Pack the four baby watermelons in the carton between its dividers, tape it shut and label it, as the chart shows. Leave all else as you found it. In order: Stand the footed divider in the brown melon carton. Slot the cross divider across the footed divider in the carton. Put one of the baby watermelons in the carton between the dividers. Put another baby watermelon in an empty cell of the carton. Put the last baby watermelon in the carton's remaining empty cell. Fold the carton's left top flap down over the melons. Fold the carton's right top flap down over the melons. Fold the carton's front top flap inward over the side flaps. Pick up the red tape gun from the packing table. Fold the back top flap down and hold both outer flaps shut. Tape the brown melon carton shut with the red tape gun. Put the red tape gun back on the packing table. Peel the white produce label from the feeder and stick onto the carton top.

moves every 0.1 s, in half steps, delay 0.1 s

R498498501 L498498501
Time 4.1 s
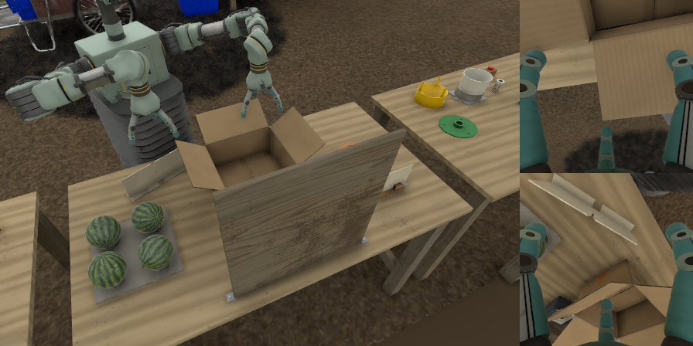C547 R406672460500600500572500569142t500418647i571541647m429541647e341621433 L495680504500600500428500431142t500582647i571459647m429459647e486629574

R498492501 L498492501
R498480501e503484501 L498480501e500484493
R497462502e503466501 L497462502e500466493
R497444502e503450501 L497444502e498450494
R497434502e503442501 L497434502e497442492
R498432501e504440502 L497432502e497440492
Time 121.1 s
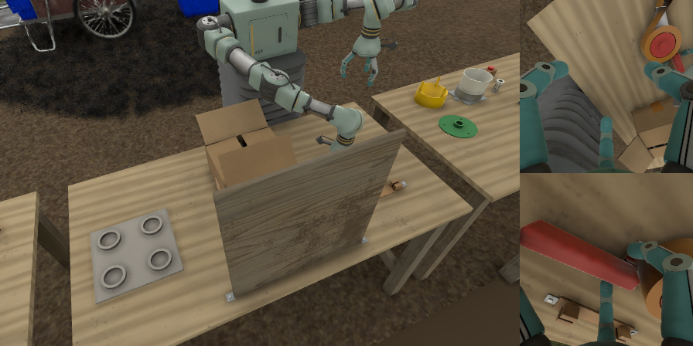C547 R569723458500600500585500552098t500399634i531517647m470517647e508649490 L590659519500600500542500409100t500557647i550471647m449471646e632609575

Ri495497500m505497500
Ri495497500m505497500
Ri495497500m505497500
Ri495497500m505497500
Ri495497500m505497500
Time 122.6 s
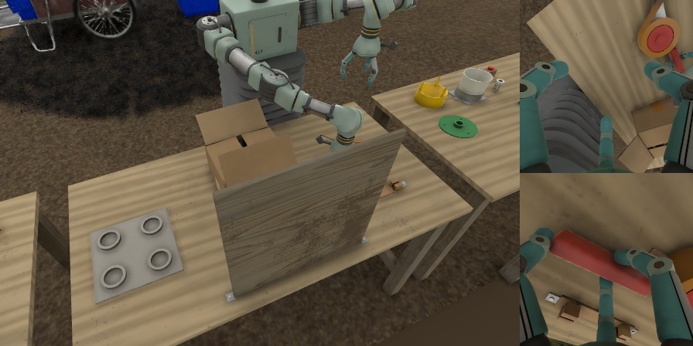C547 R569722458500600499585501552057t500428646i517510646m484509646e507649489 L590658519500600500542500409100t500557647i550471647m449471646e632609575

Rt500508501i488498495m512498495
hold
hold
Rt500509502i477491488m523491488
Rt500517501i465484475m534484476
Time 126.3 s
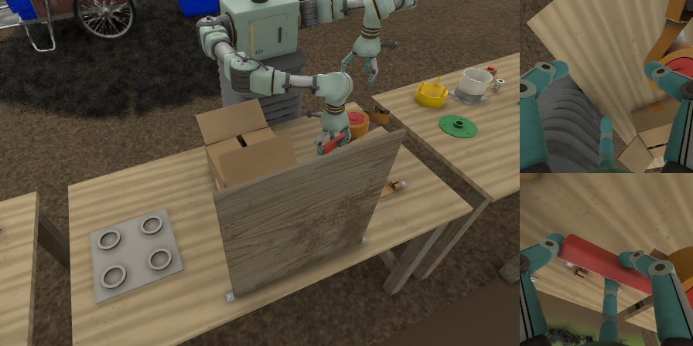C547 R557684458514599505578486560054t500439646i516516648m485516647e477625471 L590659519500600500542500409100t500557647i550471647m449471646e632609575

R421364505515480475500
R420364503515480475500i457482467e408458485
R422366502516482477500
R425374503514484478500i456482466
R439398503514486481500m542480466
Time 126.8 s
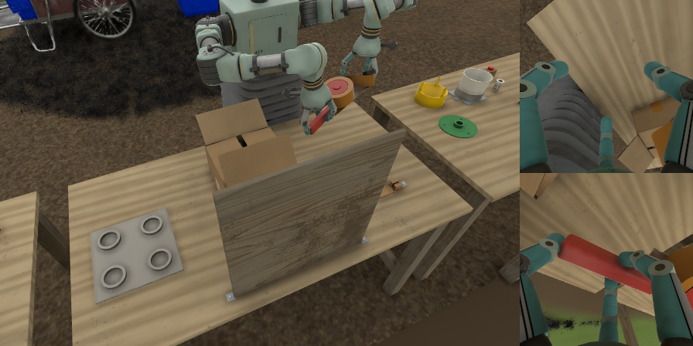C547 R542657459527595516567470568055t500439646i516516648m485516647e458615468 L590659519500600500542500409100t500557647i550471647m449471646e632609575

R455424504510490486500
R473454504
hold
hold
hold
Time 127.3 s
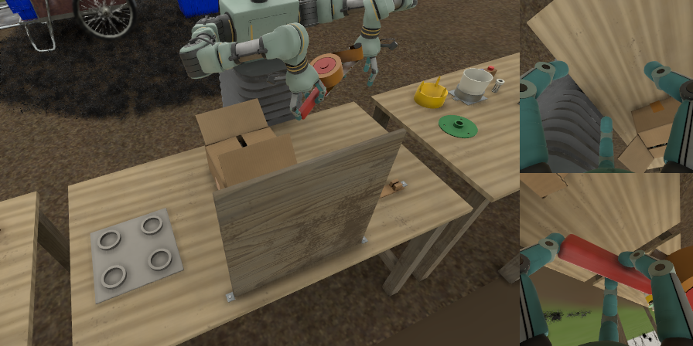C547 R535646459532592521560463570055t500439646i516516648m485516647e452612468 L590659519500600500542500409100t500557647i550471647m449471646e632609575

hold
R497496502504500499500 B499500500
B491499500
B476497500
Ri456482465m542481467 B461495500
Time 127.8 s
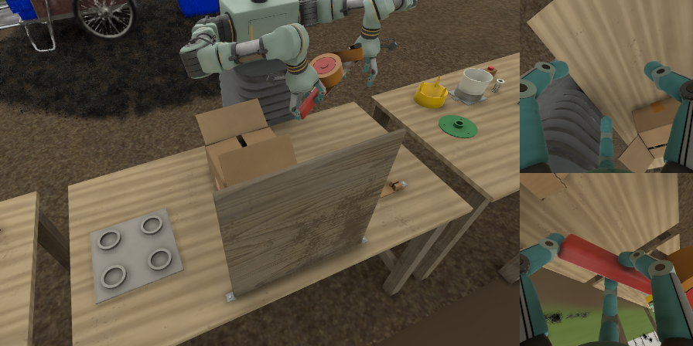C547 R535647460531592522561462570055t500439646i516516648m485516647e451612470 L590659520500600501542501409100t500557647i550471647m449471646e631609576

B452494500
B449494500
B452495500
Ri457483466m542481466 B463496500
B480497500
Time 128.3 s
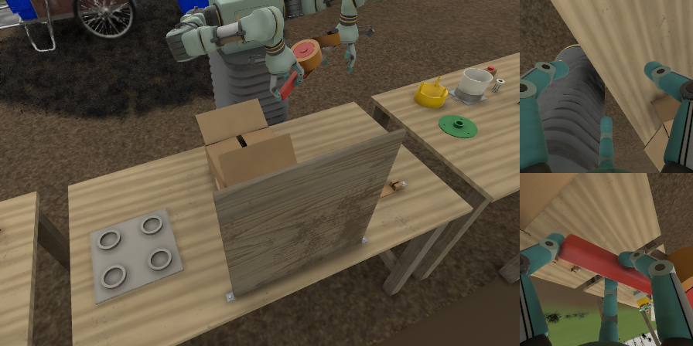C547 R520645485532592521560463570055t500439646i516516648m486516647e439612490 L575658545500600499542499409100t500557647i550471647m449471646e619609597

hold
hold
hold
hold
Ri456482466m541481468
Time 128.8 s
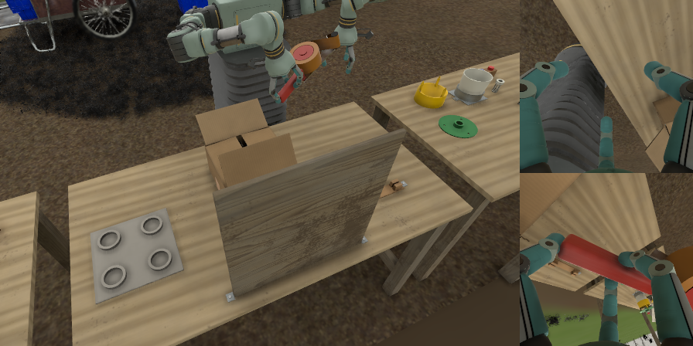C547 R520647484531592523561462570055t500439646i516516648m486516647e437612495 L575659543500600501542501409100t500557647i550471647m449471646e616609600

hold
Rm542481467
hold
hold
hold
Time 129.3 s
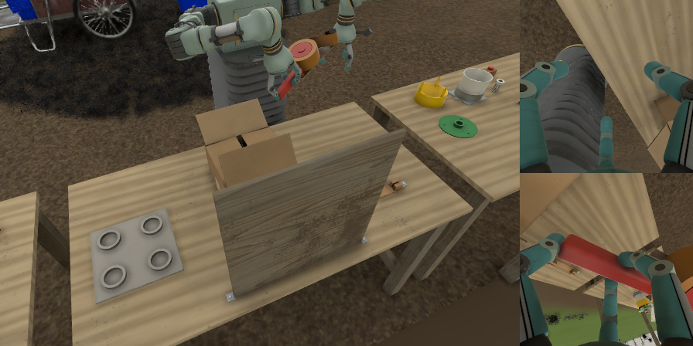C547 R519646486532592522561462570055t500439646i516516648m486516647e437612495 L574658545500600500542500409100t500557647i550471647m449471646e616609601

hold
hold
hold
R481494496500502493500 L485498496498504497500t500504500i504498500m497498500
R462494487498504487500 L467500486497510492500t500513500i511493500m490494500
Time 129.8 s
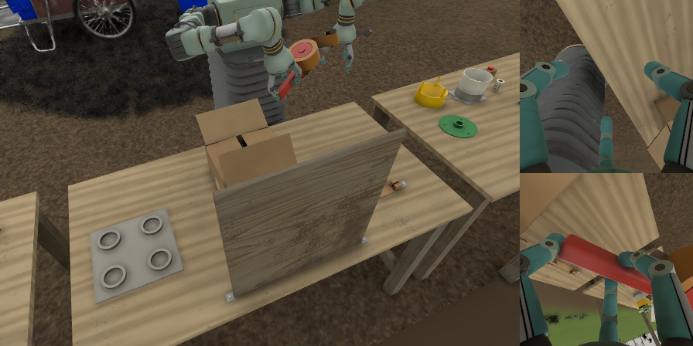C547 R519646486532592522561462570055t500439646i516516648m486516647e437612495 L574658545500600500542500409100t500558647i550471647m449471646e616609601

R427492474496508476500 L434502470492520484500t500520500i518490500m483490500
R393488464491512465500 L403502457487530477500t500521500i517490500m482490500
R367486453488516457500 L380502448484538472500t500513500i511493499m488493500
R352486448485518452500 L368504444482542473500
R349486448484518451500i457483467m542480466 L365504444482544476500
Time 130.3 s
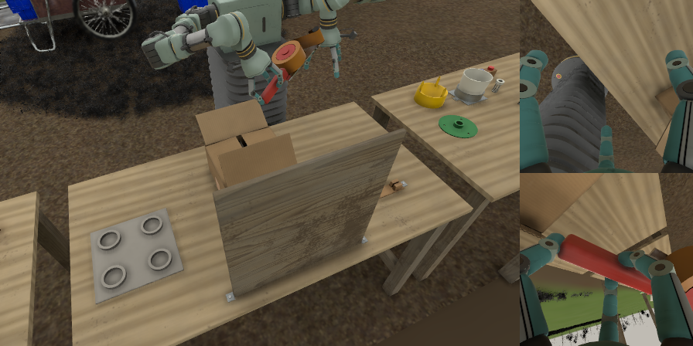C547 R500644477553584511557455569055t500439646i517516648m486516647e408621496 L557659536514599490522487403142t500582647i570459647m429459647e606604583

R349486448484518451500 L365504444483546482500
R352486448484518451500 L367502445485546488500
R352486448484520451500 L368502447487546495500
R352486448484520451500 L368502447488544496500
R353486447484520451500 L369500449488544496500
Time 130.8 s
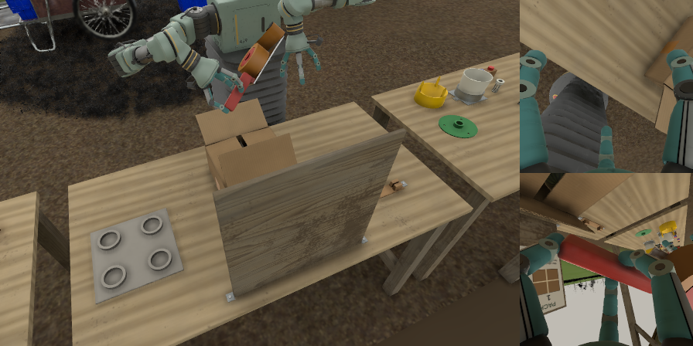C547 R474642467576564495550447568054t500439646i517516648m487516647e381632508 L533660525518596477492478403142t500582647i571459647m429459647e590600565

R355486446483520454500 L367498450485542496500
R355488443481522455500 L367498450481540493500
R359490441479526459500 L367496450476538490500
R361492437477530462500 L369496449469536487500
R363494433475534466500 L369496449464536486500
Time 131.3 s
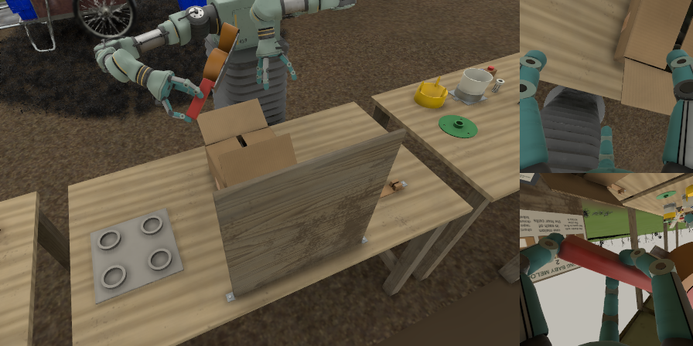C547 R445640454590536475543443570055t500439646i519515648m488517647e361637528 L506660514514591461465468412142t500582647i571459647m429459647e569598551

R365498429474538472500 L370496450462534487500
R370500426472542476500i453485466m539479467 L375500451461532488500
R374504424469544480500 L385506455463528491500
R381512424471546486500 L409522465469524494500
R387522426471546493500 L434540474476518497500
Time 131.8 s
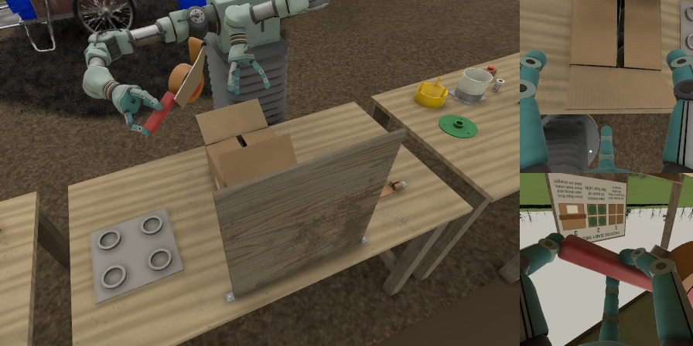C547 R418640438584512447551450569055t500439646i520515648m489517647e353634539 L480661503510577437444452432142t500582647i571459647m429459647e544596545

R402538434471544503500 L468556481
R418556440471540515500 L490564482
R436578449473538528500 L503554486
R450596454475536538500 L507540488
R463610460476534547500 L506522494
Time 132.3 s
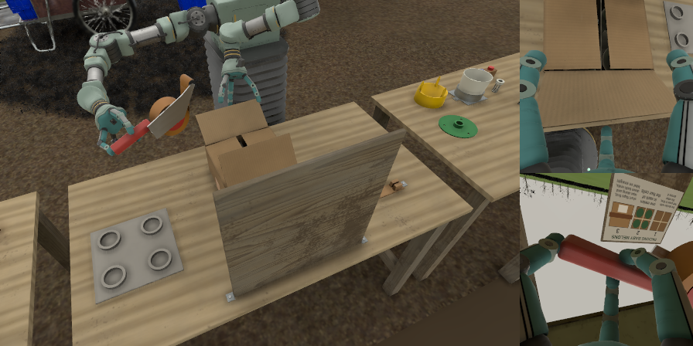C547 R398653423563505422576473559055t500439646i520515648m489517647e353637538 L474672498507572431439448440142t500582647i571459647m429459647e536604541

R472620466478532553500e517550479
R479624473479530555500 L503502501
R484624477483526550500
R488618486488522539500
R491612494494516526500 L502496503
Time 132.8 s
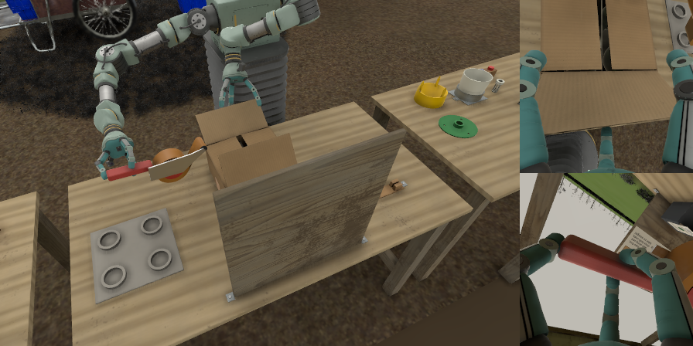C547 R393679415543512410589511544055t500439646i520515649m489517647e357649535 L475674497507572431439448440142t500582647i571459647m429459647e536605540

R496600501
R498588504499504506500
R502566506
R504546507t501521500i452485465m537478468
R504522507499500496500
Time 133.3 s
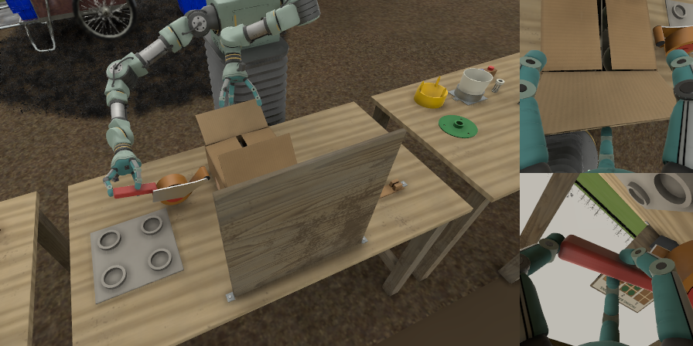C547 R392696414538513409589519540055t500439646i520516649m489517647e361661534 L475674497507572431439448440142t500582647i571459647m429459647e536605540

hold
hold
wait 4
R504494507
R507492507 L503496505
hold
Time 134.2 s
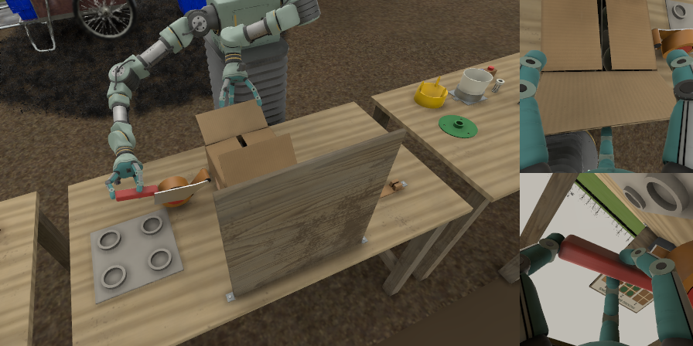C547 R392698414539513409590518540055t500439646i520516649m489517647e362664534 L475674497507572431439448440142t500582647i571459647m429459647e536605540

hold
hold
hold
L502496496
L507492488
L513478477501500502500
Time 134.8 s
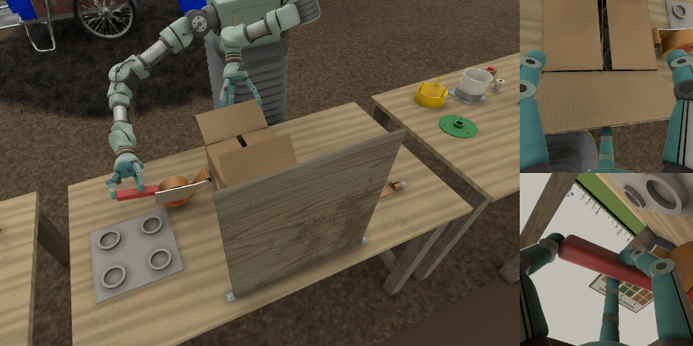C547 R393698415539513409590518540055t500439646i520516649m489517647e362664534 L475673497507572431439448440142t500582647i571459647m429459647e537605540

L520462465502502503500
L527444448504502509500
L537434434507504510500
L548436417509504510500
L554446405513502508500m502501501
